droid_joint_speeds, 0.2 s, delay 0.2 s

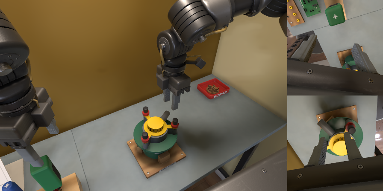R joints 128 4 -104 102 -70 35 96, 449 -18 1021, 0 0 -100, -100 -7 0, 36. L joints 157 45 -129 123 -80 44 40, 386 345 1094, 0 0 -100, 90 -43 0, 74. Torso joints 626. Camera 70 231 1432, 71 -29 -65, -41 -91 -4

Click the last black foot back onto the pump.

[0.08, 0.40, -0.38, -0.02, 0.02, 0.01, -0.55, 0.67, -0.01, 0.00, 0.00, 0.00, 0.00, -0.01, 0.00, 0.33, 0.002]
